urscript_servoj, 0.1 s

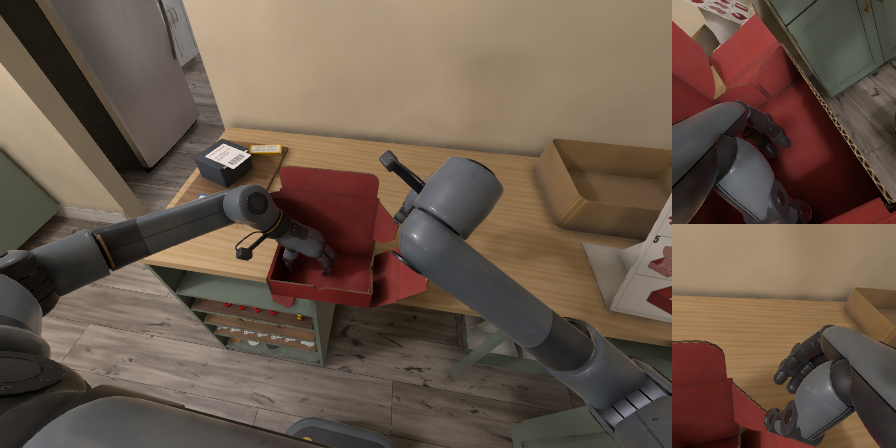R joints 32 31 -45 131 12 -104 100, 510 -39 1009, 17 37 -91, 87 -49 -4, 27, tips 17 25 123, 25 68 125, 6 69 124, -13 40 67. L joints 27 63 -47 95 -81 53 115, 463 153 819, 1 0 -100, -14 99 0, 62, tips 17 -8 124, 27 -86 125, 6 -86 125, -13 -40 67. Torso joints 658. Base. Head 12 50. Camera 123 15 1409, 63 13 -76, 21 -98 0
servoj([0.5613, 0.5491, -0.7824, 2.2827, 0.2046, -1.8094, 1.7440]) # right
rq_move(183) # right
set_thumb([0.017, 0.025, 0.123]) # right
set_index([0.025, 0.068, 0.125]) # right
set_middle([0.006, 0.069, 0.124]) # right
set_ring([-0.013, 0.040, 0.067]) # right
servoj([0.4724, 1.0938, -0.8260, 1.6584, -1.4131, 0.9295, 2.0080]) # left
rq_move(92) # left
set_thumb([0.017, -0.008, 0.124]) # left
set_index([0.027, -0.086, 0.125]) # left
set_middle([0.006, -0.086, 0.125]) # left
set_ring([-0.013, -0.040, 0.067]) # left
set_torso([0.658])
set_base([0.000, 0.000, 0.0000])
set_head([0.2070, 0.8731])

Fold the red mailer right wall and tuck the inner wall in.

servoj([0.5642, 0.5478, -0.7801, 2.2740, 0.2091, -1.8055, 1.7412]) # right
rq_move(182) # right
set_index([0.025, 0.069, 0.125]) # right
set_ring([-0.013, 0.040, 0.066]) # right
servoj([0.4702, 1.0795, -0.8393, 1.6380, -1.4241, 0.9262, 1.9993]) # left
rq_move(84) # left
set_index([0.027, -0.089, 0.125]) # left
set_middle([0.006, -0.090, 0.126]) # left
set_ring([-0.013, -0.040, 0.066]) # left
set_base([0.000, 0.000, -0.0003])
